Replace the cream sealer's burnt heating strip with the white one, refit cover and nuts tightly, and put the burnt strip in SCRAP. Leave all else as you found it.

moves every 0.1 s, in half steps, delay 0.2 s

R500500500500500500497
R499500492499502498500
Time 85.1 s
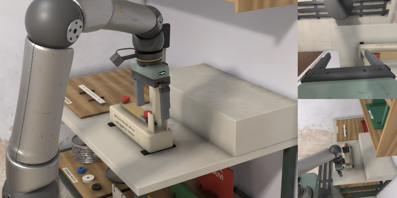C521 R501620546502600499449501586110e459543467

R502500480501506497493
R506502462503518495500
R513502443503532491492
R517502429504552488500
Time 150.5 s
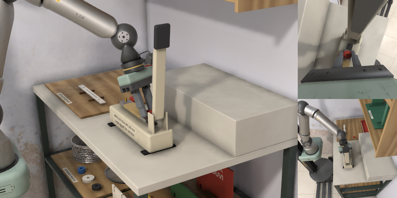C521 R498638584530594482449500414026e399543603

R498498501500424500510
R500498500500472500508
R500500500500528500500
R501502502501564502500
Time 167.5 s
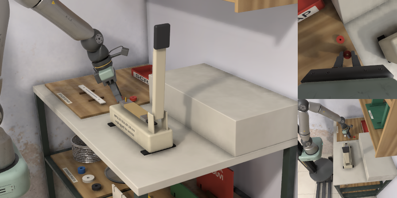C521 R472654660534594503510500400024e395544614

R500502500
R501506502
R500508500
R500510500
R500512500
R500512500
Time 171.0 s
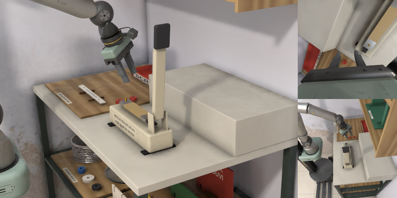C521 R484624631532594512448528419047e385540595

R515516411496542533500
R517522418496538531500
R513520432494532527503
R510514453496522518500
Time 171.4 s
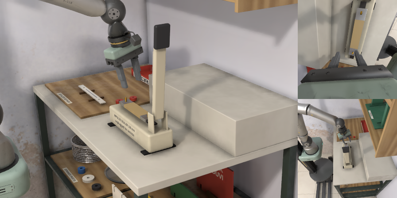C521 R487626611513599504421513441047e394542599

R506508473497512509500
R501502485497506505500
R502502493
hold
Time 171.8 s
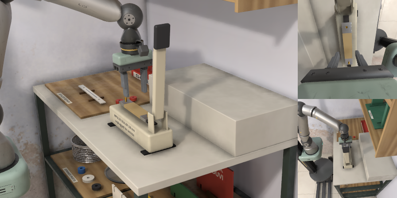C521 R488628602501600501412502453050e401543601

R500500500500502500500
hold
hold
hold
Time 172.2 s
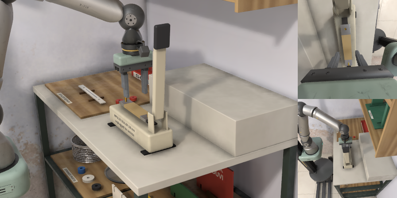C521 R488628601500600500411500454050e402544602

R500506500
R500514500
R500524500
R500532500
R500536500
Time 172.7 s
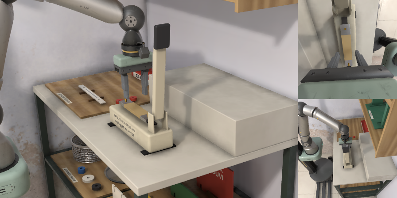C521 R488630601500600500411500454050e402544602

R500536500
R500530500
R500522500
R500514500
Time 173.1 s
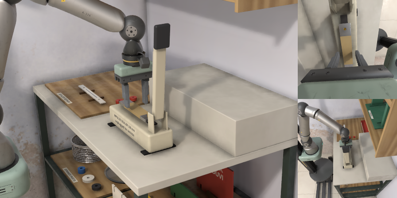C521 R488638601500600500411500454050e405545603

R500510500
hold
hold
R500500500500500500476
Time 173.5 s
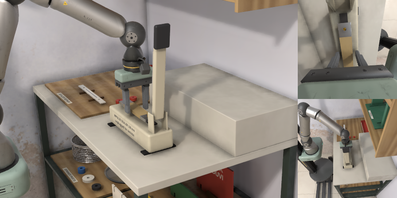C521 R488641601500600500411500454050e406545604

hold
hold
hold
hold
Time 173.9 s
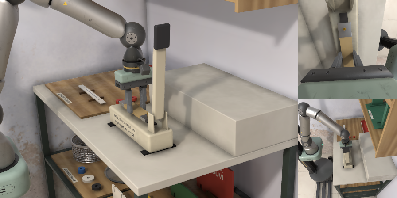C521 R488641601500600500411500454033e406545604

R503500501500500500490
hold
R500500500
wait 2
R500496500
R500492500
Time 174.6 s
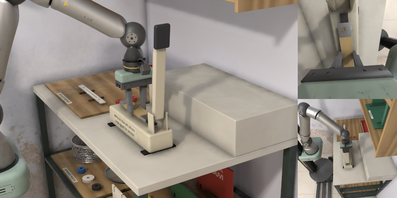C521 R489641601500600500411500454033e406546604

R500486500
R500480500
R500474500
R498470501
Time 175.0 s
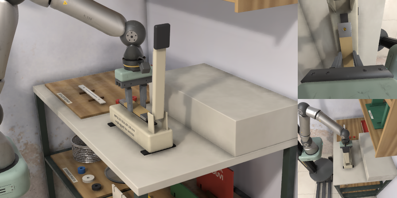C521 R489639601500600500411500454033e405545603

R496468508
R496468520
R490474541
R484480560
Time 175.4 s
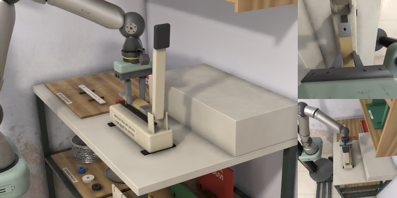C521 R488632602500600500411500454033e402544603

R478486581
R475492595
R475498601
R475502603
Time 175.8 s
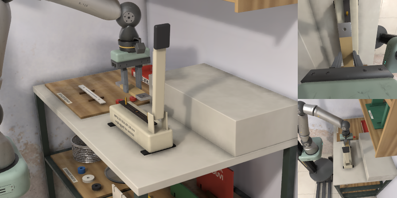C521 R484628618500600500411500454033e398543604

R478508604
R481512603
R484516604
R484518604
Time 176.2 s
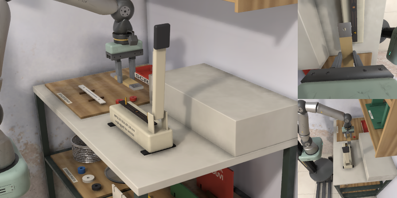C521 R479629641500600500411500454033e399544610

R486520604
R486522604e513522557
R487524601
R487528599
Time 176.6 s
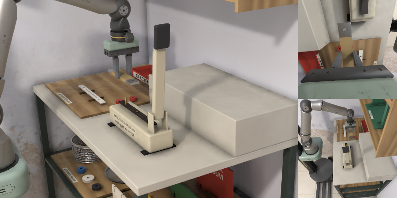C521 R476633661500600500411500454033e401547618

R485534595
R484542592
R486548578
R489550561
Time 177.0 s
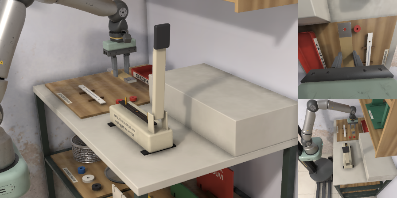C521 R473641686500600500411500454033e405555635

R492546540
R497540522
R499528509
R499518503
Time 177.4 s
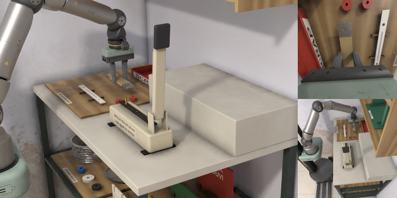C521 R471651698500600500411500454033e408561642

hold
R500502500
hold
hold
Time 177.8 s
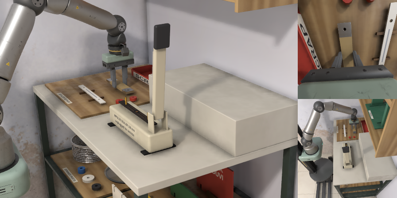C521 R470655699500600500411500454033e408562643

R500500500
R500504500
R500508500
R500510500
R499512498
R499512498
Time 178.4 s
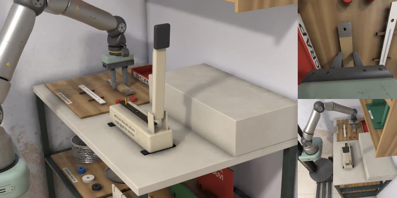C521 R470656699500600500411500454033e408562643

R500508500
R500506500
R500500500
hold
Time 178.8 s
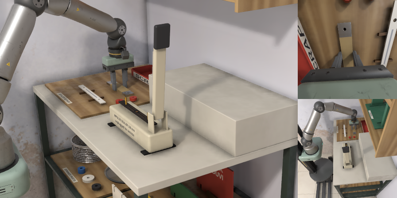C521 R470658699500600500411500454033e409562644

hold
hold
hold
hold
R500500500500500500517
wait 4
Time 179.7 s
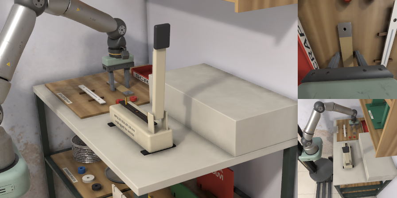C521 R470658699500600500411500454050e409562643

hold
R500494500
R502484499
R499470492503500497500
R499458484506500494497
R496446470511500488500
R496440457517500482500
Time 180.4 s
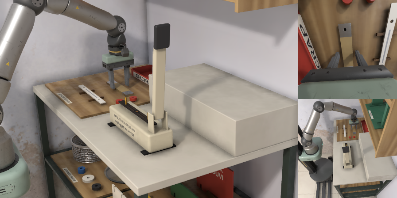C521 R470654698501600501411501454050e407561642

R495436441522500476500
R496438432522500476500
R501444426518500479500
R508452422511500484496
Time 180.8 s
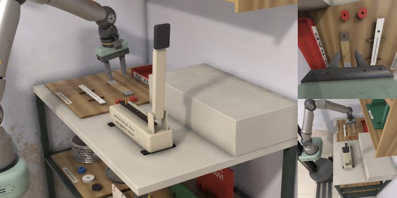C521 R470641688514598513412519455047e398549626

R517462417504500488500
R524472412499502492500
R526478407494502494500
R528478406491502497497
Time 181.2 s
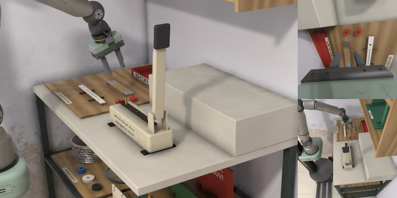C521 R471630671527593523416535458043e388542607

R530480406491502497500
R530482406492502496500
R527482405491502499500
R528486406490502501496
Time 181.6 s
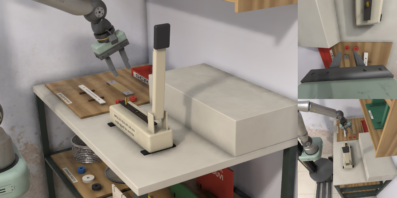C521 R478625647532593517417536457040e384540596

R526496407490502508500
R524506408490500516500
R522518408490500522500
R520526409489500529500
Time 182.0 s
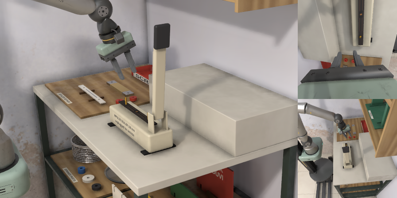C521 R483623629530595511416532456036e384540594

R517526418489500529500
R513524432491500524497
R508516453493502517500
R506510473496502512500
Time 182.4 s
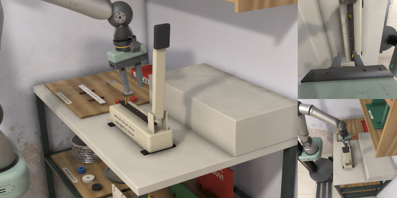C521 R488628609510599504412511454036e395542601

R502504487
R502502493499500503500
hold
hold
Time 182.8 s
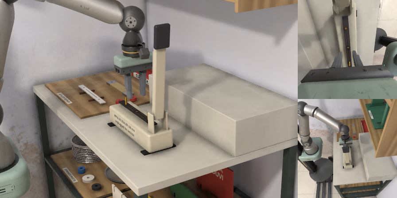C521 R489630602501600501411501455033e402544604

hold
R500500500
hold
hold
R500506500
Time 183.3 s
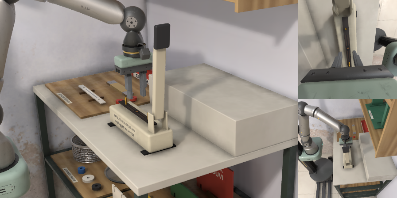C521 R489630601500600500411500455033e403544604

R500514500
R500524500
R497532499500498500500
R499536498
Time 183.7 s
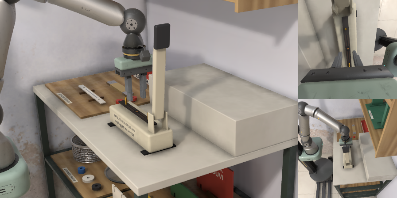C521 R489632601500600500411500455033e403545605

R499536498
R500532500
R500524500
R498514501
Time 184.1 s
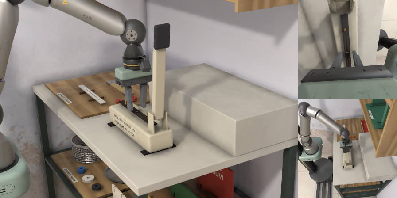C521 R489641601500600500411500454033e406546606

R501508502
R501504502
hold
R499500498500500500479
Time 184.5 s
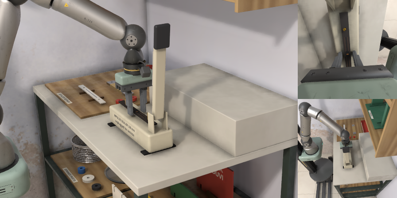C521 R489643601500600500411500454033e407546607

R500500500
hold
hold
hold
R500500500500500500490
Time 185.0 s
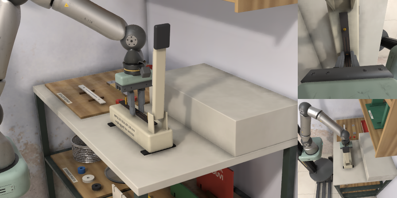C521 R489643601500600500411500454019e407546607

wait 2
R500496500
R500492500
R500486500
R500482500
R500476500
R500472500
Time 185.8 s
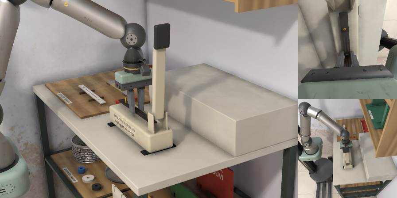C521 R489642601500600500411500454019e406546606

R499470503
R498468507
R492470520
R485474537
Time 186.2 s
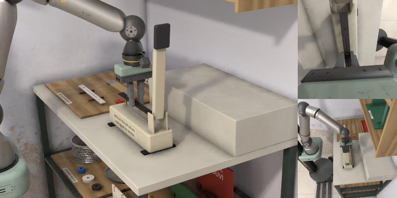C521 R488636601500600500411500454019e404545605

R478480560
R471486577
R466492589
R468494595501500497500
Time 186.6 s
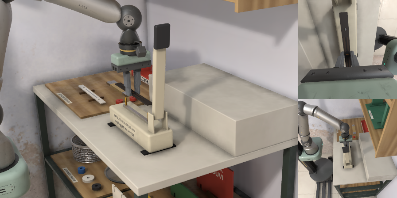C521 R485629612500600500411500454019e398543604

R474498599503500495500
R480502599504500492500
R490504602507500489500
R492506604508500487500
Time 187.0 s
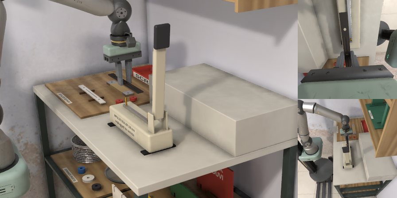C521 R479628630502600500411502454019e395543606

R497508604510500484500e493504530
R499508604510498484500
R497508604510498484500
R499508604510500484500
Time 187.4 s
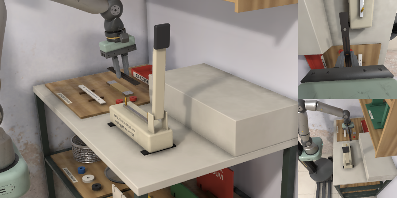C521 R477630654512599506412513454019e393543611

R499506604510500484500
R498508602508500485500
R497506592508500485500
R498506577506500487500
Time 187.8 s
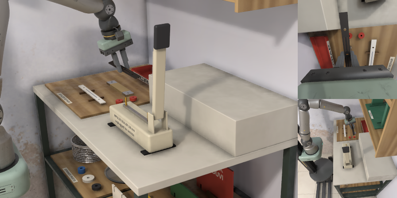C521 R477632677523596512415527455019e394546619

R499504553506500492500
R499502534504500494500
R499500515
hold
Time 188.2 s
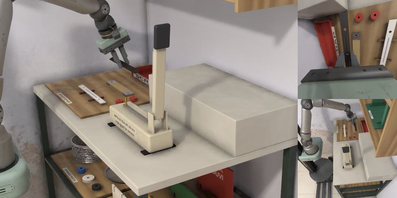C521 R476633694532593516417536457019e393549627

hold
hold
R511502507498500501500
R521506514497500503500
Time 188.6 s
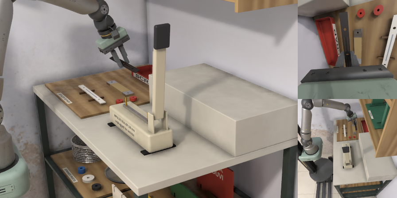C521 R476633696533593517418538457019e393549628

R538514525496500508500
R553516533497500509500
R567522543495500510500
R575524549494500513500
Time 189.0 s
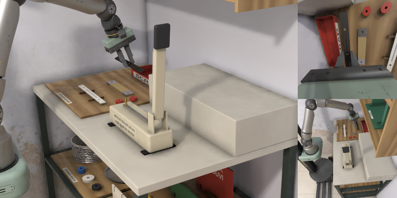C521 R484635701529595515416532456019e401555637

R575532547492500515500
R564536540492500515500
R549536532494500513500
R537540523496500512500
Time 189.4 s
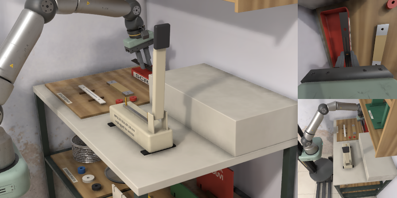C521 R498641710519598509413521455019e415568647

R521542512497500509500
R510540505496500508500
R503532503
R503526501
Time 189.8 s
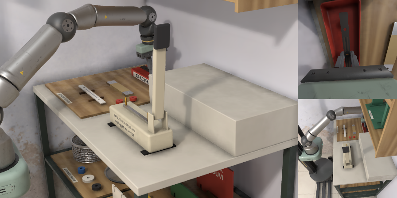C521 R505651714510599505412511454019e430588654

R498516501
R500510500
R500504500
hold
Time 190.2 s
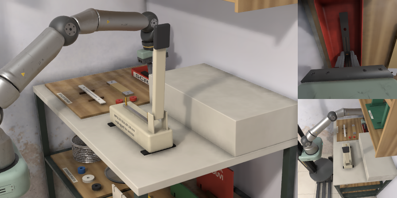C521 R505656715509599505412510454019e430589655

hold
R500500500
R500500500500500500510
R500500500500500500509
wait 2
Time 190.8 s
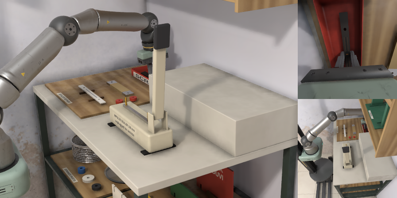C521 R505656714509599505412510454029e430589655

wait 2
R500494500
R500484500
R499472498
R497462499502500499500
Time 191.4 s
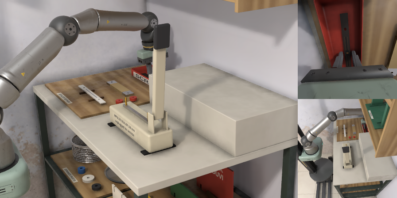C521 R505654715509599505412510454028e430589655

R485456494505500496500
R473456488510500492500
R455458479516500486500
R440466471520500485500
